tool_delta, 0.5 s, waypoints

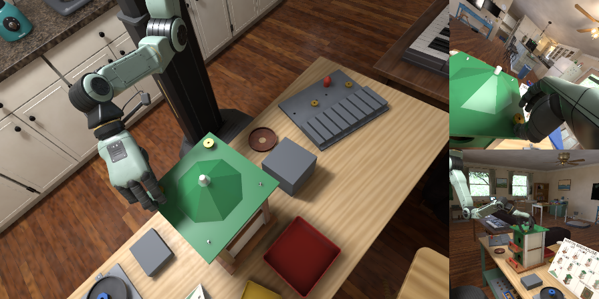R -270 567 241, 10 97 -24, 38 -26 -89, 38, tips 18 27 149, 31 84 150, 8 84 150, -13 48 79. Base. Camera 915, -15 85 51, 98 18 0

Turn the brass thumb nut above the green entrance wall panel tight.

R519526507500500500497t502504499i500500500m500500500r500500500 B500500500
